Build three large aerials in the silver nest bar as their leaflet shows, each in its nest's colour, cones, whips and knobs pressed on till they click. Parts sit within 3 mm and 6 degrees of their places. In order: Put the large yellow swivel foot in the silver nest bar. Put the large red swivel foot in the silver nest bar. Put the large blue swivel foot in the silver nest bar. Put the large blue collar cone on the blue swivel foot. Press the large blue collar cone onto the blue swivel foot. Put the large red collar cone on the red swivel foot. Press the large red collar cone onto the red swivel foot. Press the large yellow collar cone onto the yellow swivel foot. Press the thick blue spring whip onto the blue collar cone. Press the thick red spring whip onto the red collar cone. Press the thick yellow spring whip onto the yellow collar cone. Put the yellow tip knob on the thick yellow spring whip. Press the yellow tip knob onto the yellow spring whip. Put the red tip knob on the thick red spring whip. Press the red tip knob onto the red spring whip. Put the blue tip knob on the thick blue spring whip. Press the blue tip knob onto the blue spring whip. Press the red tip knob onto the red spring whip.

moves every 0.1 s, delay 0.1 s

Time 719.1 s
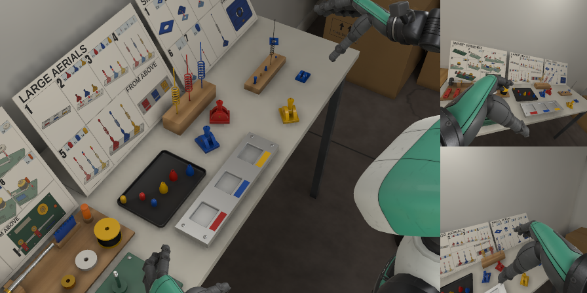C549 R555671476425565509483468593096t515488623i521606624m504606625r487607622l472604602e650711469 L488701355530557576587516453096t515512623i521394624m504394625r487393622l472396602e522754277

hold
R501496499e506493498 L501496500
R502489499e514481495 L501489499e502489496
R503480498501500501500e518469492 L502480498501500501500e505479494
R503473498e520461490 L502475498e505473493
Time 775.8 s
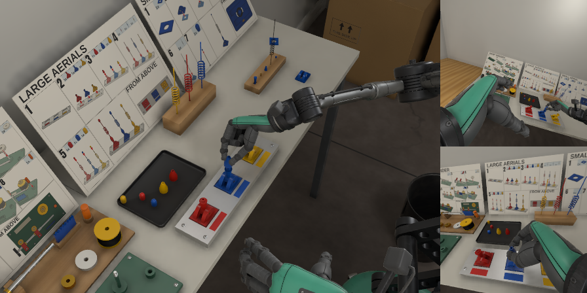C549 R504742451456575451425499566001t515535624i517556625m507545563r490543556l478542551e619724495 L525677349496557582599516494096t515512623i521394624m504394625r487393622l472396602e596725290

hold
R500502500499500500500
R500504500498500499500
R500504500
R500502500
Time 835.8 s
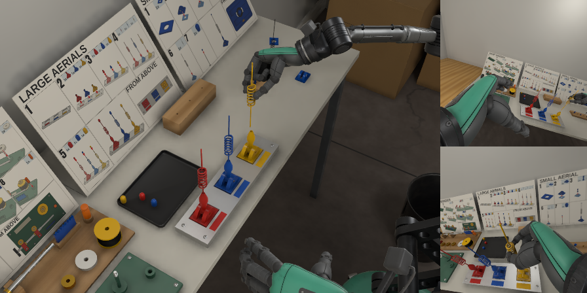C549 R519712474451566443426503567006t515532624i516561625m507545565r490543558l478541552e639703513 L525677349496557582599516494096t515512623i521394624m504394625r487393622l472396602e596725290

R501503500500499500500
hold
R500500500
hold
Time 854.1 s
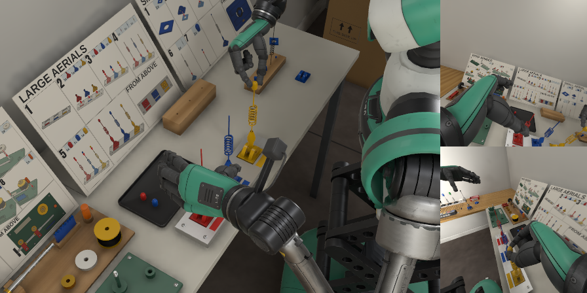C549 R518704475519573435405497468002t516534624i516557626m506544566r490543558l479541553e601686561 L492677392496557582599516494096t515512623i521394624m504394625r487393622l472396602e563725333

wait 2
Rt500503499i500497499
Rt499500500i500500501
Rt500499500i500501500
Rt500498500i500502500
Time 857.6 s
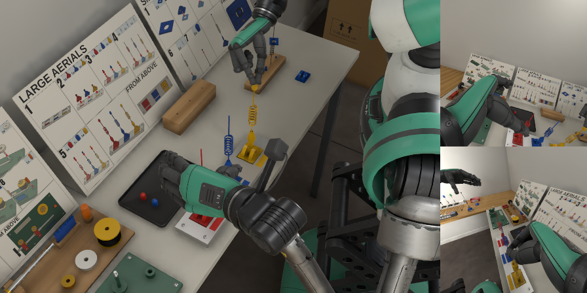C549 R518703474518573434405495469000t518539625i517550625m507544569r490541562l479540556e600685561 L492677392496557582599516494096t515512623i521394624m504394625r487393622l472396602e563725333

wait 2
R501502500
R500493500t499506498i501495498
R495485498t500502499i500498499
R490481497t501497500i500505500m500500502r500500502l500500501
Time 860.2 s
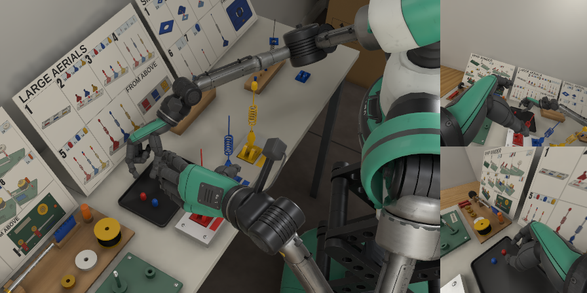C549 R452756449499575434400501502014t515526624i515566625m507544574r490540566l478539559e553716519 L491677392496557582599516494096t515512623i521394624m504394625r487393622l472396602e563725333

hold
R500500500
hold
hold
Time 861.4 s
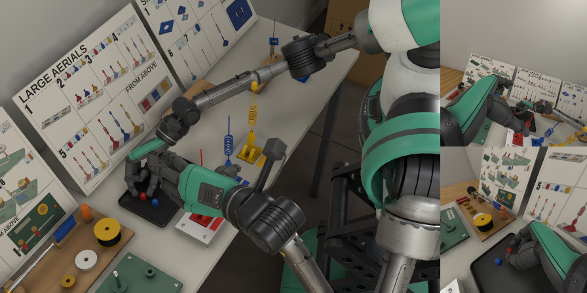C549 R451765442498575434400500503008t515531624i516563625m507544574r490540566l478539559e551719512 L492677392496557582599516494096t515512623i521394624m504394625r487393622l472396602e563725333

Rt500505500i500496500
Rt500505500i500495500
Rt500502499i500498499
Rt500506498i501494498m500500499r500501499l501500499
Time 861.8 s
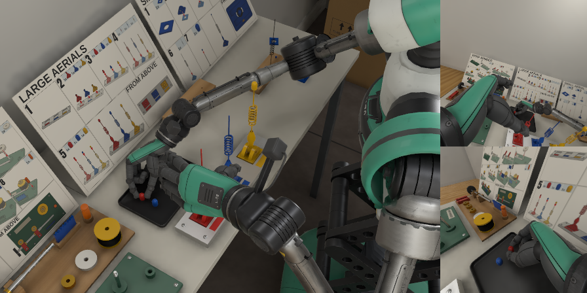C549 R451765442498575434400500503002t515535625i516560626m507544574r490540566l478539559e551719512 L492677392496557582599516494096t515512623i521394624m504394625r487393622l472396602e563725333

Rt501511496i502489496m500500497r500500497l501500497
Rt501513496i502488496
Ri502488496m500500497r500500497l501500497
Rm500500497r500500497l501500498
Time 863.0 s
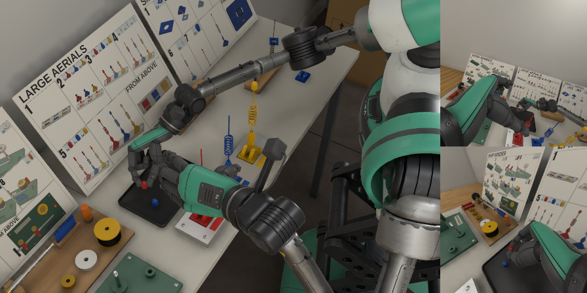C549 R456748441498575434400500503000t515536624i516558625m507544565r491540558l479540552e553716520 L492677392496557582599516494096t515512623i521394624m504394625r487393622l472396602e563725333

R523454496
R524454495500501499500m500501499r500501499l500501499
R525454494500503499500e500490511
R526456493500505499500e498490509
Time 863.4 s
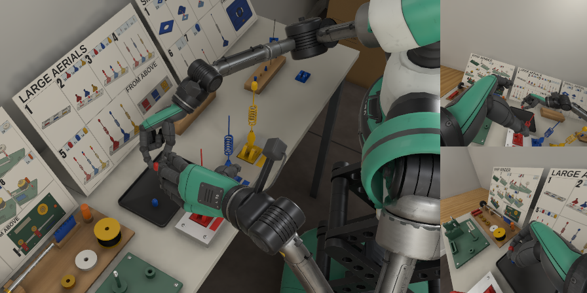C549 R466729440497575434400500505001t515536624i516558625m507545562r490541557l478542551e554712526 L492677392496557582599516494096t515512623i521394624m504394625r487393622l472396602e563725333

R527456491500506500500r500502499e497491505
R529458488500506500500e494492500
R530461485500506499500
R529467484500506499500
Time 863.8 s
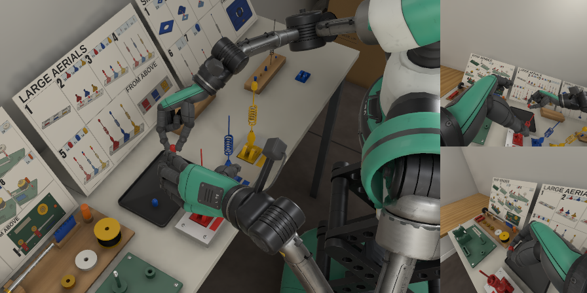C549 R477711436490575435401500514001t515536624i516558625m507545562r490543556l478542551e552709527 L492677392496557582599516494096t515512623i521394624m504394625r487393622l472396602e563725333

R526472485500504500500
R521479486500502500500
R517485489500501499500
R512495492
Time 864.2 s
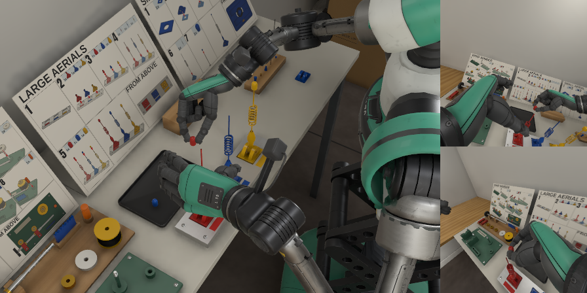C549 R487700430487575436402500520001t515536624i516558625m507545562r490543556l478542551e548707523 L492677392496557582599516494096t515512623i521394624m504394625r487393622l472396602e563725333

R506502496
R502504498
hold
hold
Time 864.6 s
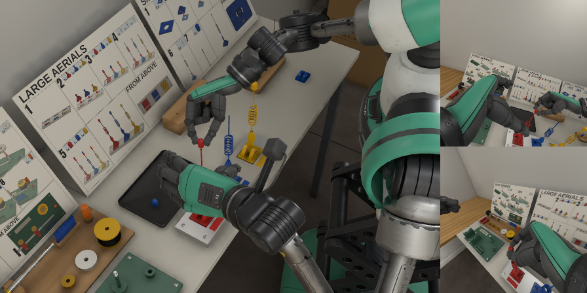C549 R489701428487575436402501520001t515536624i516558625m507545562r490543556l478542551e548708523 L492677392496557582599516494096t515512623i521394624m504394625r487393622l472396602e563725333

R501500500
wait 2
R500502500500500501500
R500503501499500502500
R500504501
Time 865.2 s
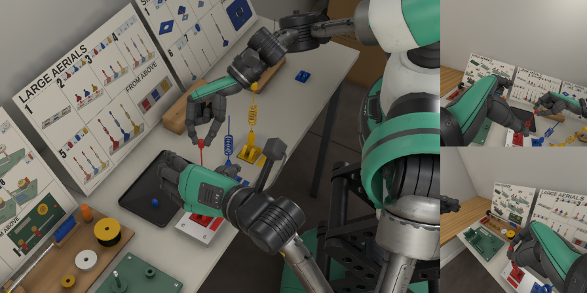C549 R490701428487575435402500520001t515536624i516558625m507545562r490543556l478542551e549709523 L492677392496557582599516494096t515512623i521394624m504394625r487393622l472396602e563725333

R500503500
R500504500
R500505500
R500506500
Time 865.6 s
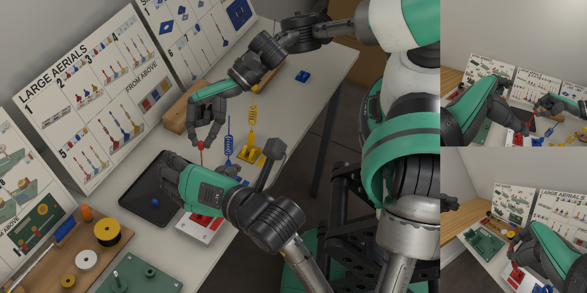C549 R489703428486575435402499520001t515536624i516558625m507545562r490543556l478542551e550710524 L492677392496557582599516494096t515512623i521394624m504394625r487393622l472396602e563725333

R500506500
hold
R501501500
R501501500
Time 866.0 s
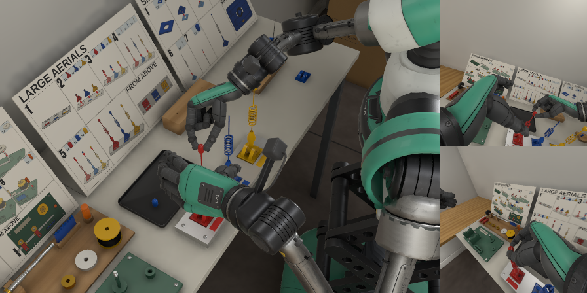C549 R490705428486575435402499520001t515536624i516558625m507545562r490543556l478542551e551710524 L492677392496557582599516494096t515512623i521394624m504394625r487393622l472396602e563725333

R500501500
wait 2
Rt501509497i501491497
Rt500503499i500497499
Rt500499500i500501500
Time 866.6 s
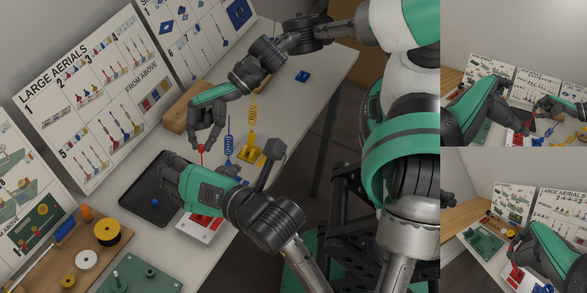C549 R490705428486575435402499520001t516536624i516558625m507545562r490543556l478542551e551710524 L492677392496557582599516494096t515512623i521394624m504394625r487393622l472396602e563725333

Rt500499500i500501500
Rt500498500i500502500
R500500500t500498500i500502500
Rt500498500i500502500
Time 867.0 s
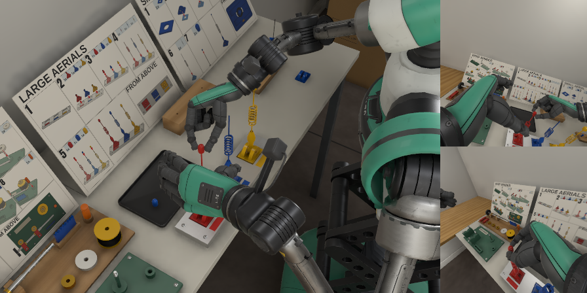C549 R489705428486575435402499520006t515532624i516562625m507545562r490543556l478542551e551711524 L492677392496557582599516494096t515512623i521394624m504394625r487393622l472396602e563725333

Rt500498500m500500501r500499501l500500501
Rm500499505r500498504l501498503
Rm500499504l500499503
R500499500m499499507r500499507l501498505
R500495500r500499505l500499503
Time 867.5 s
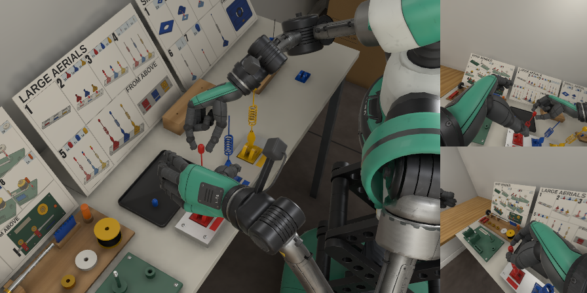C549 R489705428486575435402499520007t515531624i516563625m507544566r490541559l478541554e551711524 L492677392496557582599516494096t515512623i521394624m504394625r487393622l472396602e563725333

R500491500m500500504r500499504e496493501
R500489500m500500502r500500502l500500502
R500490500m500500502r500500502
R500494500m500500502
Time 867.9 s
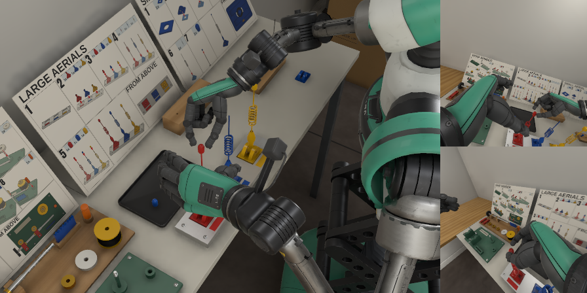C549 R489701428486575435402499520007t515531624i516563625m506543572r490540565l478539558e549708524 L492677392496557582599516494096t515512623i521394624m504394625r487393622l472396602e563725333

Rm500500502l500500502
Rm500500502
Rt500503500i500497500
Rt500505500i500495500l501500500
Ri500495500
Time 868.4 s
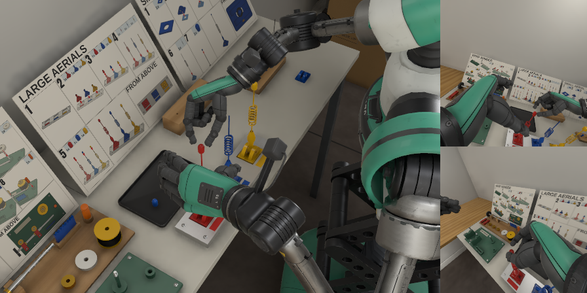C549 R489701428486575435402499520004t515534624i516560626m506543574r490540566l478539560e549708523 L492677392496557582599516494096t515512623i521394624m504394625r487393622l472396602e563725333

Rt499504500i500495500
Rt500504500i501495500
R500499500t500504500i501495500
Rt500504500i501495500
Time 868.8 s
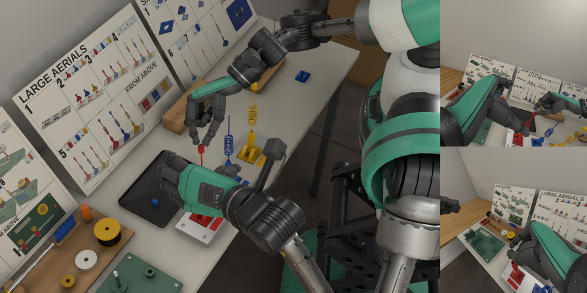C549 R489701428486575435402499520000t515539624i517554626m506543574r490540566l479539559e549708523 L492677392496557582599516494096t515512623i521394624m504394625r487393622l472396602e563725333

Rt500505500
R500500500t500504498i500495498
R500503500t501511496i502488496m500500498r500500498l500500498
R500507500m500500497r500500497
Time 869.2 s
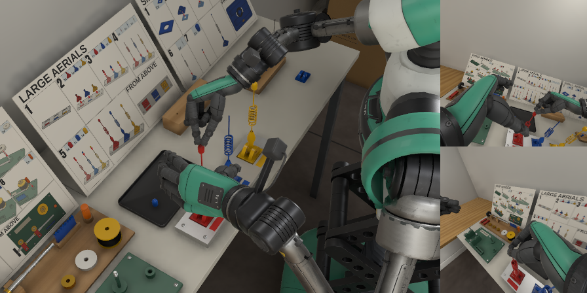C549 R489701428486575435402499520000t515541624i517552626m506543574r490540565l479539559e549708523 L492677392496557582599516494096t515512623i521394624m504394625r487393622l472396602e563725333

R500509500t501505499i501494498m500500497l500500497
R501509500t500504499i500495499m500500497r500500497
R501511500t500510497i501491497m500500497l500500498
R500513500t500517494i502486494m500500497r500501498l500501498
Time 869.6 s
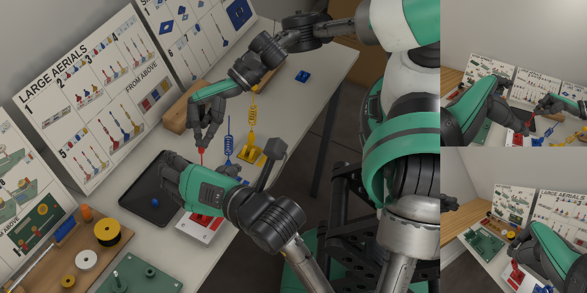C549 R490703428485574434402498520000t517541624i517551626m506544570r490540562l479540556e551709524 L492677392496557582599516494096t515512623i521394624m504394625r487393622l472396602e563725333

R499513500t500518494i502483493m500500497r500501498l500501498
Rm500500497r500500497l500501498
Ri502483493m500500497r499500497l500501498
Rt497514495i498484494m500500497r499501498l500501498
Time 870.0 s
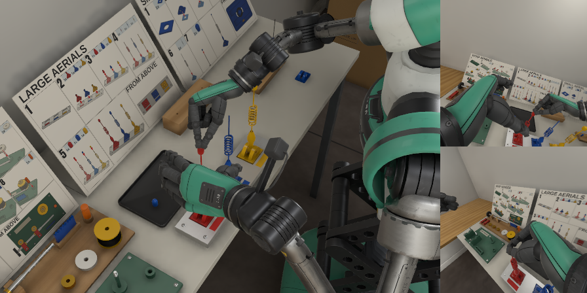C549 R490703429485574434402498520000t519543625i520552626m506544566r490540558l478541553e551710524 L492677392496557582599516494096t515512623i521394624m504394625r487393622l472396602e563725333

R499509499t497508497i498490496m500501499
R499503499t498507498i501493498m500501501r500501501l501499501
R498495500t498503499i500498500m500500503r500500502l500500501
R498491504t498499500i499503501m500499504r500500503l500500502
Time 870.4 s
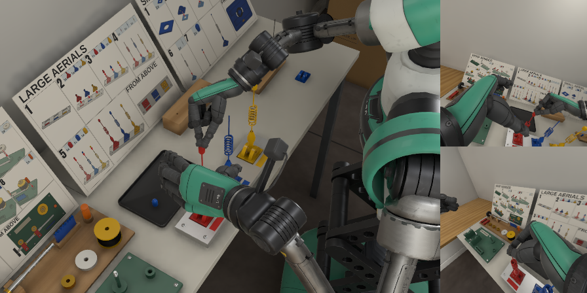C549 R489702429486574435402499520000t516541625i517551626m506544566r490541559l479541553e550709524 L492677392496557582599516494096t515512623i521394624m504394625r487393622l472396602e563725333

R497492510501499500500t499492500i499509501m500500506r500499504l500500503
R493502517500497500500t500487500i499514500m500500506r500500504l501498505
R487514522500496500500t500488500i498515500m500500505r500500504
R481528522500495500500t500492499i499509498r500500502
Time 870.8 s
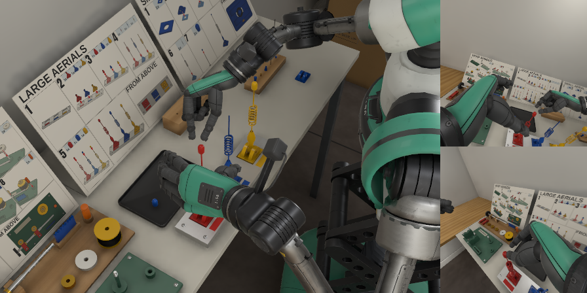C549 R486703435488575435401499517009t515530625i515563627m506544573r490541564l479539558e553709528 L492677392496557582599516494096t515512623i521394624m504394625r487393622l472396602e563725333

R477537519500493500500i500503499r500500502l500500502
R474543514500491500500l500500501e512506508
R473546510500491500500r500500501e506505502
R472548507500491500500r500499501
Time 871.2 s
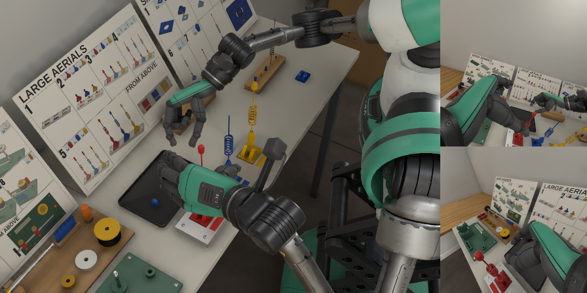C549 R476720441497575434400500505014t515527624i515566626m506544574r490541565l479539559e558711531 L492677392496557582599516494096t515512623i521394624m504394625r487393622l472396602e563725333

R473549505500491500500
R473549504500491500500
R474549504500492500500
R475547503500493500500
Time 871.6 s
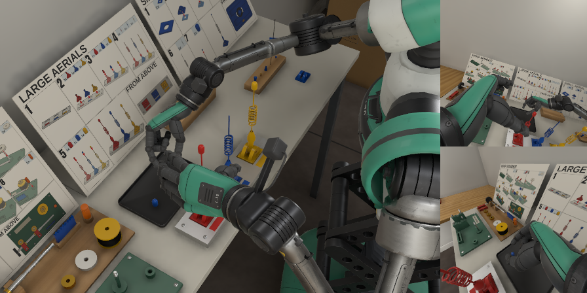C549 R466738443505575434400500493014t515527624i515566626m506544574r490540566l479539559e557714528 L492677392496557582599516494096t515512623i521394624m504394625r487393622l472396602e563725333

R479543503501494501500
R485533502
R491523500
R495512499500500500500
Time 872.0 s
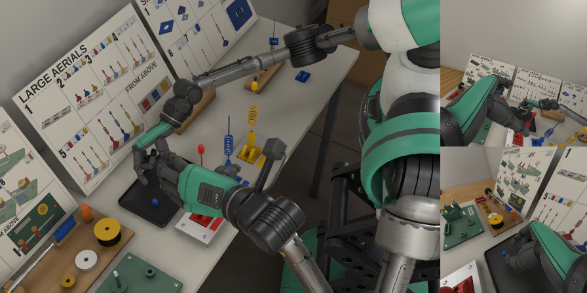C549 R458755444509575435401500486014t515527624i515566626m506544574r490540566l479539559e553717519 L491677392496557582599516494096t515512623i521394624m504394625r487393622l472396602e563725333

R498505499
hold
hold
hold
R500501501
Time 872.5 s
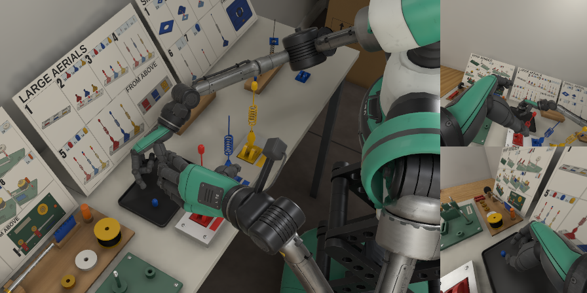C549 R458757444510575435401500486014t515527624i515566626m506544574r490540566l479539559e552717517 L492677392496557582599516494096t515512623i521394624m504394625r487393622l472396602e563725333

hold
hold
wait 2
R501506495
R502511491
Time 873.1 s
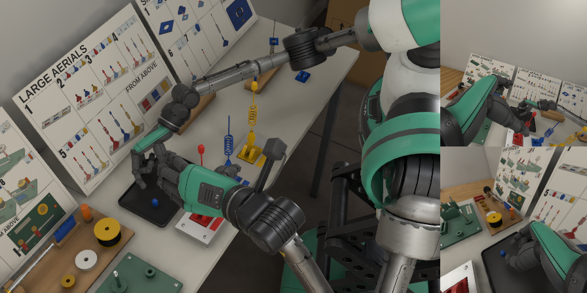C549 R457757444509575435401500486014t515527624i515566626m506544574r490540566l479539559e552717517 L492677392496557582599516494096t515512623i521394624m504394625r487393622l472396602e563725333

R502514488
R501513489t500502501i500497500
R502512490t500504500i500494500
R502509491t500505500
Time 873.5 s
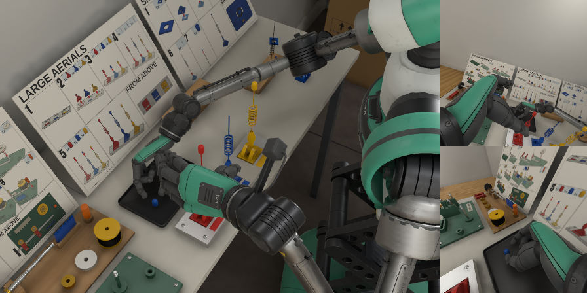C549 R458763439510575435401500486012t515527625i516565626m506543574r490540566l479539559e552719513 L492677392496557582599516494096t515512623i521394624m504394625r487393622l472396602e563725333

R501506495t500505500i500494500
Rt500504500i501494500
Rt500504500i501494500
Rt500501500
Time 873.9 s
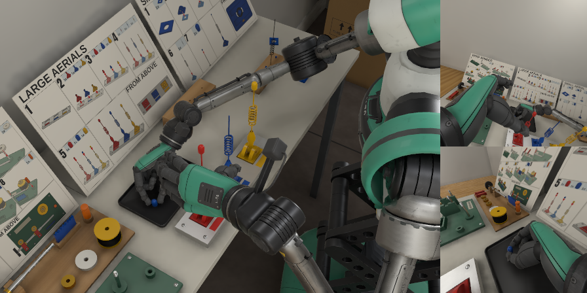C549 R458765438510575435401500486004t515532625i516559626m506543574r490540566l479539559e552720512 L492677392496557582599516494096t515512623i521394624m504394625r487393622l472396602e563725333

Rt501506498i501494498r500500499
Rt501511497i501490496m500500497r500500497l500500497
Rt502514495i502488495l501500497
Rm500500497r500500497
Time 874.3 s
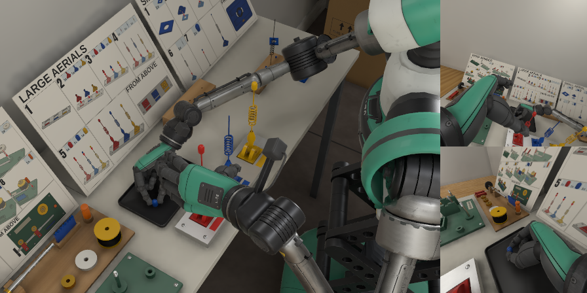C549 R458765438510575435401500486002t515533624i516556626m506544573r490540565l479539559e552720512 L492677392496557582599516494096t515512623i521394624m504394625r487393622l472396602e563725333

Rt501514496i502487496m500500497r500500497l501501498
Rt501511497i502489496m500500497l501500498
R500498500t501506499i501494498m500500497r500500497l500500498
R501491500m500500497r500500497l500500498
